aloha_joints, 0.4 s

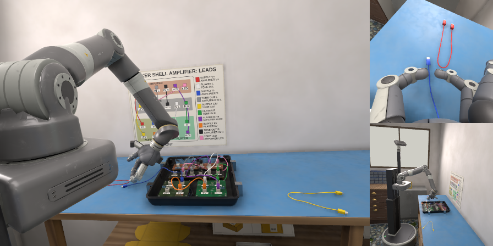R joints -30 64 -27 100 -85 -83 116, 481 234 40, -37 56 -75, 75 65 12, 13, tips 0 -19 158, 30 124 157, 0 17 161, -30 124 157. Torso joints 892. Base. Camera -128 -424 437, 85 50 -19, 49 -87 -8
[-0.527, 1.117, -0.463, 1.745, -1.485, -1.443, 2.033, 0.08, 0.000, -0.019, 0.158, 0.030, 0.124, 0.157, 0.000, 0.017, 0.161, -0.030, 0.124, 0.157, 0.892, 0.000, 0.000, 0.000]

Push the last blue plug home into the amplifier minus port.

[-0.611, 1.091, -0.495, 1.802, -1.489, -1.353, 2.002, 0.08, 0.000, -0.019, 0.158, 0.030, 0.124, 0.158, 0.000, 0.017, 0.161, -0.030, 0.124, 0.157, 0.892, 0.000, 0.000, 0.000]
